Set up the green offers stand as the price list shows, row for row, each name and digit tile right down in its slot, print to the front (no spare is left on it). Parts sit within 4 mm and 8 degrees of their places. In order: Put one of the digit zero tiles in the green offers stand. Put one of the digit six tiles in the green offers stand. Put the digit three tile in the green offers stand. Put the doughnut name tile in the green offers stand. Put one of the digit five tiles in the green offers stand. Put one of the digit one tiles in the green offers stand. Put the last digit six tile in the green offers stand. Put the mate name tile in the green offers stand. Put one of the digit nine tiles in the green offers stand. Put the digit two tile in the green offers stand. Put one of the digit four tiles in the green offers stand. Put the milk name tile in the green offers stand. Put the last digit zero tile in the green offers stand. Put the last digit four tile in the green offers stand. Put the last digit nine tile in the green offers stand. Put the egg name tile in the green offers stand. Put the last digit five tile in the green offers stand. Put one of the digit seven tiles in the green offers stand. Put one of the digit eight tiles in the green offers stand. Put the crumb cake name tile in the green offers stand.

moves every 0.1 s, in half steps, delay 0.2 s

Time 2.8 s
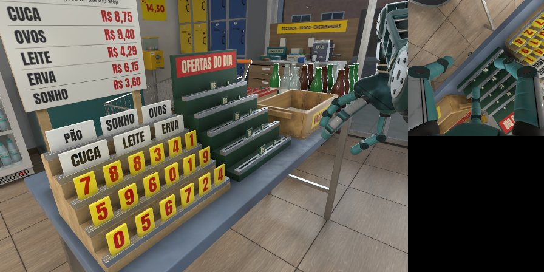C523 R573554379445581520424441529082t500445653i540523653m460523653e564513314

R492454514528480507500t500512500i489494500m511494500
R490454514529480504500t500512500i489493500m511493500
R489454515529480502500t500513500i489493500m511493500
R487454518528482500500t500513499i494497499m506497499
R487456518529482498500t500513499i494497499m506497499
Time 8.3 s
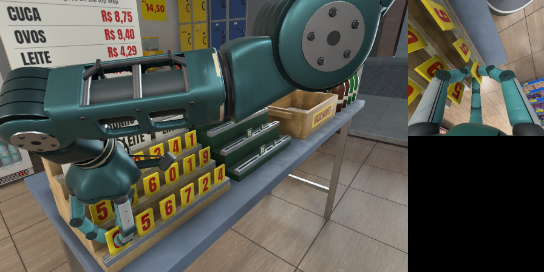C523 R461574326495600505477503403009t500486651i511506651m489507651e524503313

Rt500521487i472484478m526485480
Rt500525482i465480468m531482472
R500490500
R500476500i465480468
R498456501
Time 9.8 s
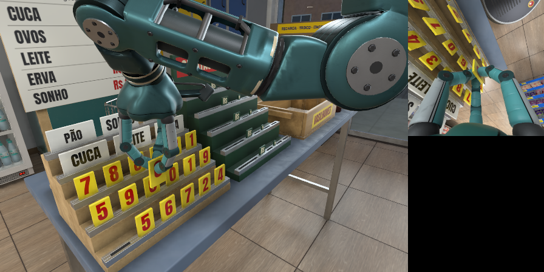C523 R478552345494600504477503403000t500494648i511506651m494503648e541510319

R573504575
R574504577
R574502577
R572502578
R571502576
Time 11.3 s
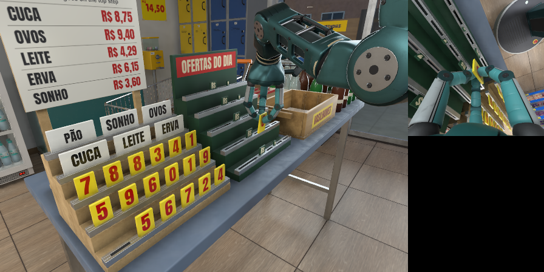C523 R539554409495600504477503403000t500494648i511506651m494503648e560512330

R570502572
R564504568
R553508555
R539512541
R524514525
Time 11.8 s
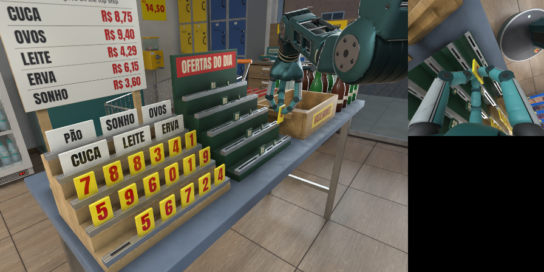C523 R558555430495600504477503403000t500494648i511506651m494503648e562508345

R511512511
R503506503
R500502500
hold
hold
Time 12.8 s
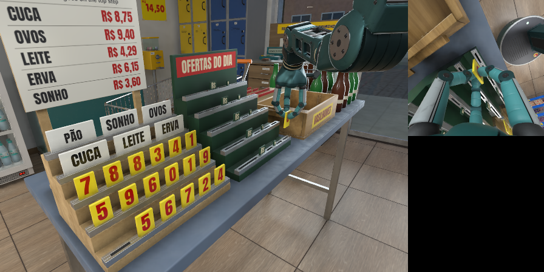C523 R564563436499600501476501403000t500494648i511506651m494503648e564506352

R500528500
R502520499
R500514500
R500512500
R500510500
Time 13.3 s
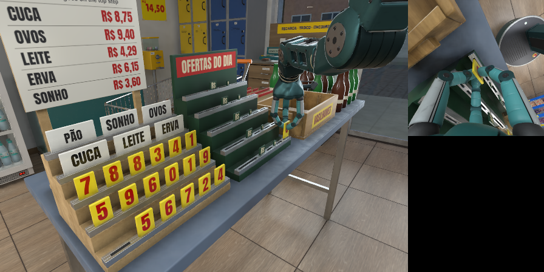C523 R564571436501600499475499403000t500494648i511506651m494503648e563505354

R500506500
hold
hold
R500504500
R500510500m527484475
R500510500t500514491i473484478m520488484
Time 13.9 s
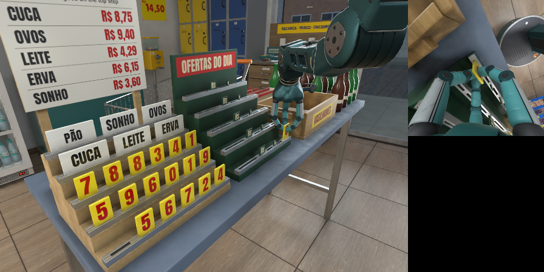C523 R564573436501600499474499403000t500494648i511506651m494503648e563504355

Rt500499500i490494494m504498498
Rt500489504i504502501m491505504
Rt500488505i505503502m490506505
Rt500488505i506503502m489506505
Rt500495502i504502501
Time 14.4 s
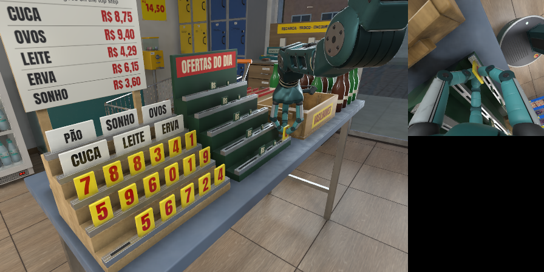C523 R564574436501600499475499403004t500491649i512507651m493504648e563504355

Rt500499500i501501500m498501500
R500498500t500501499
R500488500t500501499
R499478498t500501500
R493466492
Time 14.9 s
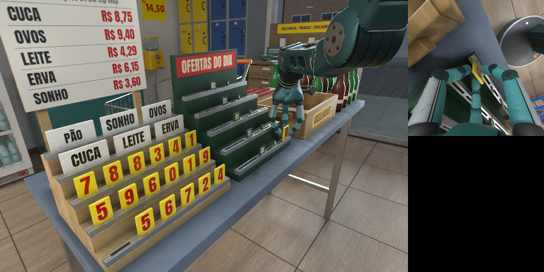C523 R564574436501600499475499403021t500481653i516509653m484509652e563504355

R485460482
R467470463
R447482445
R434492431
R428496427501500502500
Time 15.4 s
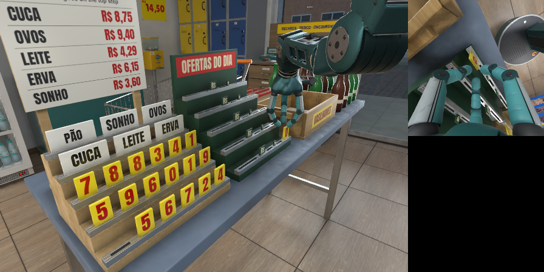C523 R560566432501600499474499403021t500482653i516509653m484509652e562507349

R426498423501498502500
R426498423501498502500
R426498423
R426500423501500504500
R426500423501498504500
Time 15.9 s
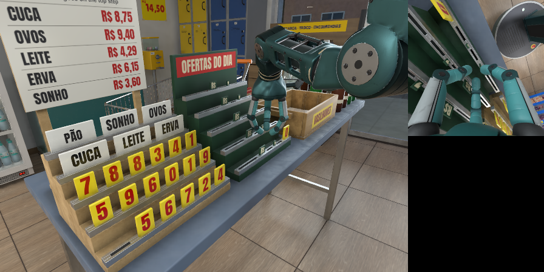C523 R541564411501600501475501403021t500482653i516509653m484509652e559512332

R428498422501498504500
R426498423
R426500423500498504500
R426498423
R426498423501500504500
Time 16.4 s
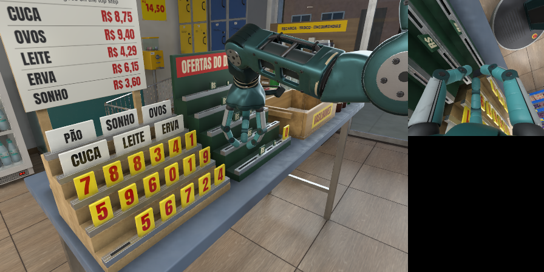C523 R521564390498600503476503403021t500482653i516509653m484509652e561513322

R424498424
R426500423499498503500
R424500424
R424498424
R428500427498500501500
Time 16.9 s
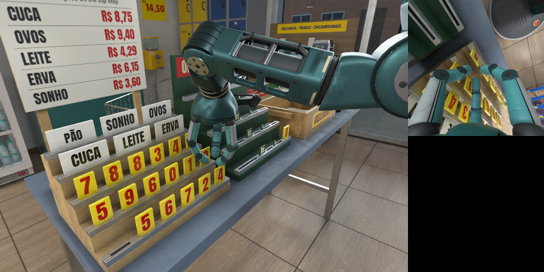C523 R501563368496600505477504403021t500482653i516509653m484509652e558513320

R434502433
R445506444
R458510456
R473512474
R487512488
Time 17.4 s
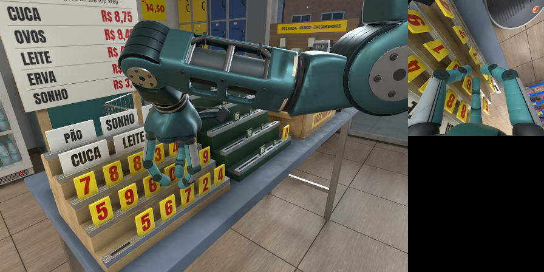C523 R482564349495600505477504403021t500482653i516509653m484509652e546511319

R496508495
hold
hold
R500514500
R500528500
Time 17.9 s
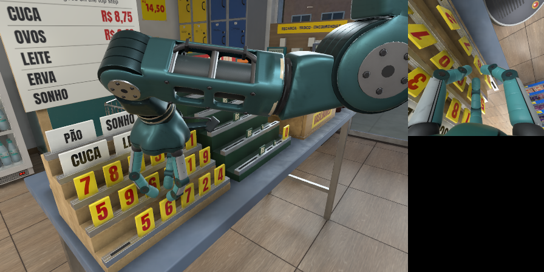C523 R479566345495600504477503403021t500482653i516509653m484509652e543510319

R500532500
R500530500t500503500i497498500m502499500
R500520500t500504499i495497498m504498499
R500510500t500514493i483490490m516491491
Rt500502500i498499500m502499500
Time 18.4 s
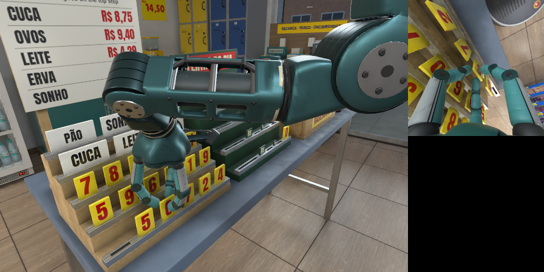C523 R479573345495600504477503403020t500482653i516509653m484509652e543510319

Rt500506497i492495496m507496496
Rt500512494i483490489m514492491
Rt500522485i471483476m527485478
Rt500525482i466480469m530483473
R500490500t500524483i465480468
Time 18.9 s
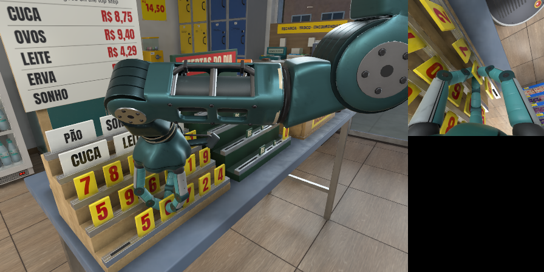C523 R479574345495600504477503403004t500490650i511506651m492505649e543510319

R498478501t500523484i465480469m528484474
R499458503
R501440504
R513428512
R527424526
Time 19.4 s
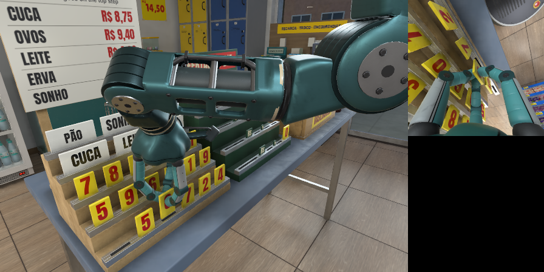C523 R478569345495600504477503403000t500494648i511506650m494503648e543510319

R545440545
R560464563
R570486574
R574498577
R573502575
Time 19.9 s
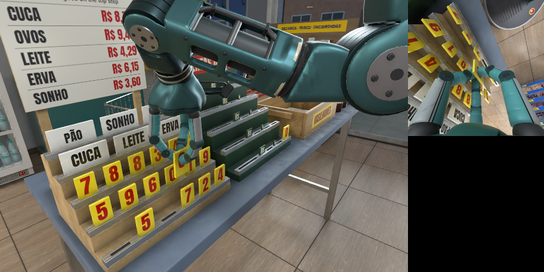C523 R488552354495600504477503403000t500494648i511506650m494503648e549512321

R570504574
R571504576
R573504575
R571502576
R571504576
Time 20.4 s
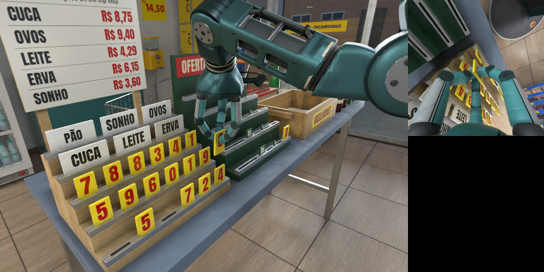C523 R507553376495600504477502403000t500494648i511506650m494503648e559513321

R571504576
R571504576
R572504578
R572504578
R571502576
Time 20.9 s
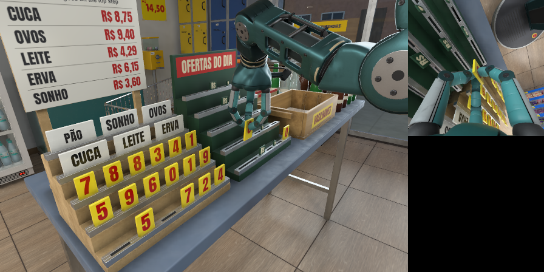C523 R527554397495600504477502403000t500494648i511506650m494503648e561513324

R571504576
R568506573
R563506566
R552508553
R538512539
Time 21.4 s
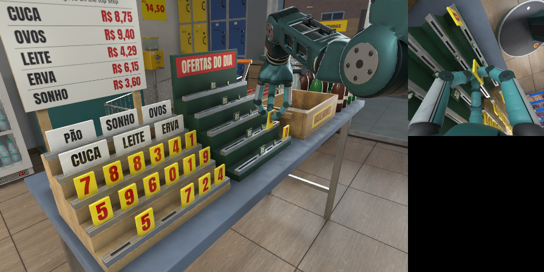C523 R545555416495600504477502403000t500494648i511506650m494503648e561511336

R522514524
R511512511
R504506505
hold
hold
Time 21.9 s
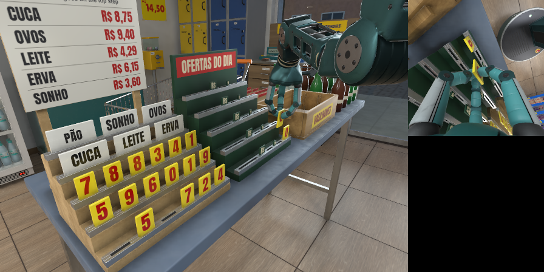C523 R556558428495600504477503403000t500494648i511506650m494503648e562509343

hold
R500514500497502497500
R500528500493502494500
R498538501492500495500
R498544501493500494500
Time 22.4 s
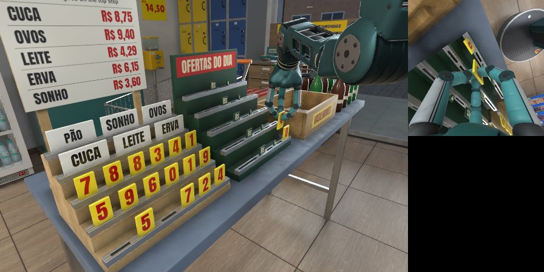C523 R556561428497600503476502403000t500494648i511506650m494503648e562509343

R498538501
R499528498
R501520497
R501514497
R500510500
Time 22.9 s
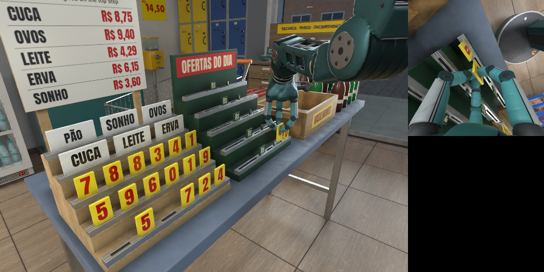C523 R556570428500600499476499403000t500494648i511506650m494503648e561508346

R500510500
R501508502
hold
hold
hold
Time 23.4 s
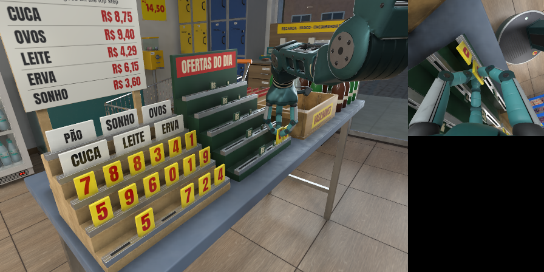C523 R556573428500600499476499403000t500494648i511506650m494503648e561508346

R499504498
R500510500498500501500t500522484i466480469
R500510500t500515490i473484479m520488484
R500504500t500500499i490494494m504498497
Rt500489504i503502501m491505504
Rt500488504i505503502m490506505
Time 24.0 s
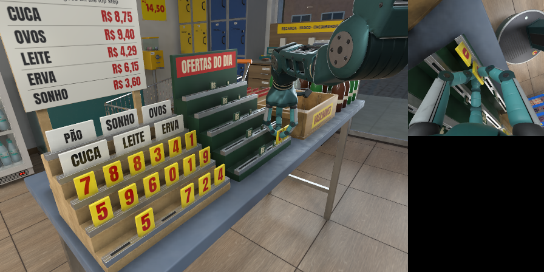C523 R556574428500600498476498403000t500494648i511506650m494503648e561508347

Rt500487504i506503502m489506505
Rt500494502
Rt500499501i501501501m498501501
R500498500t500502500
R500490500
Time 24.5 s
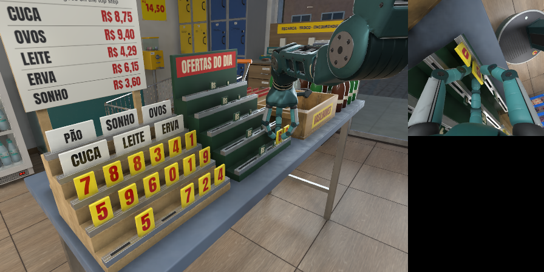C523 R556574428500600498476498403022t500480653i516509653m484509653e561508347

R499480498i499500499
R494466496
R486456490
R465462475
R444472459500500500500
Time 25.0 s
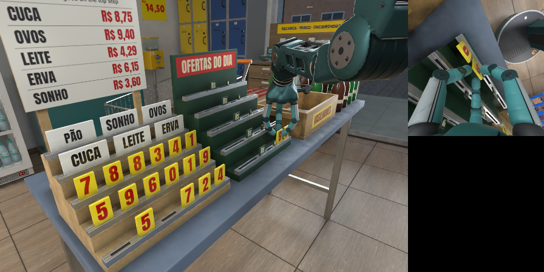C523 R556570427500600498476498403021t500482653i516509652m483510653e561508346

R429476448
R423478443501500502500
R421482442501500502500
R420484440501500502500
R420484440501500502500
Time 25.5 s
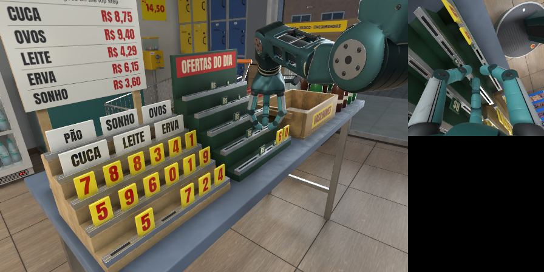C523 R540562416499600499476499403020t500482653i516509652m484510653e558511337

R420482440501500504500
R420482440501500504500
R420482440501498502500
R421482442503498501500
R421482442503500503500
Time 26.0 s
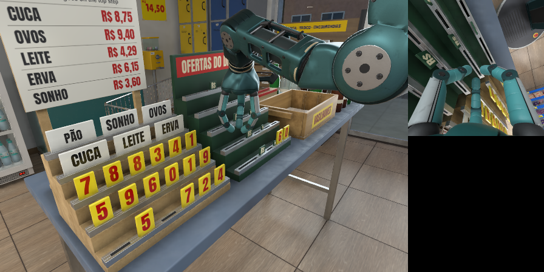C523 R518557399497600502476501403020t500482653i516509652m484510653e555512329

R420482440
R420482440499500503500
R419482443501498502500
R419484443501498502500
R421488448
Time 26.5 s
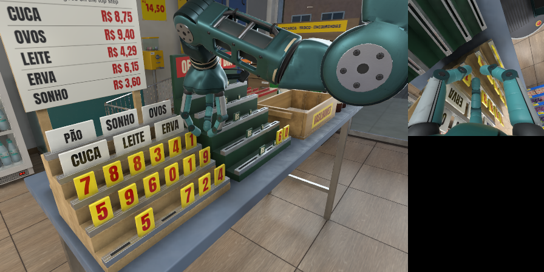C523 R496552382496600505477503403020t500482653i516509652m484510653e548511328

R426492457
R436498473
R449504489
R467506502
R483508506
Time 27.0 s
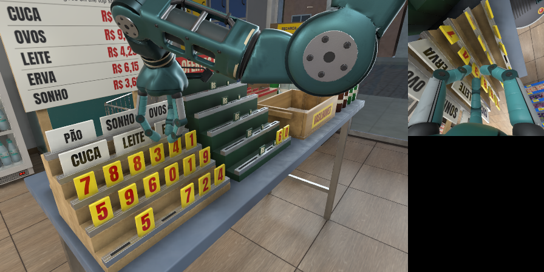C523 R476549370495600505477504403020t500482653i516509652m484510653e535507328

R493506505
hold
hold
hold
R500512500
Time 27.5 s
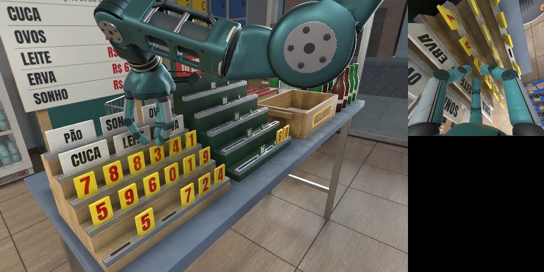C523 R471550370495600505477504403020t500482653i516509652m484510653e531505329

R500526500
R500532500
R500530500t500503500i498499501m503498500
R500522500t500504498i496498498m505497497
R500510500t500514493i484491491m518490490
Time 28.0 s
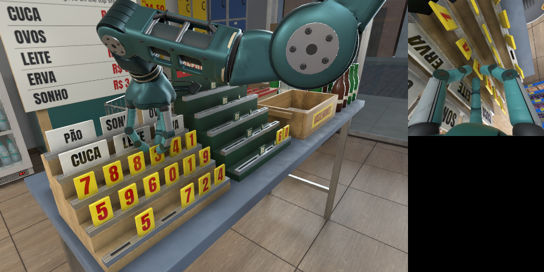C523 R471556370495600505478503403020t500482653i516509652m484509653e531506329

R500504500t500501499i499499499m502499499
Rt500507497i490494495m510494495
Rt500515492i478487485m520489486
Rt500526483i466481471m531482472
R500494500i466480470m530483472
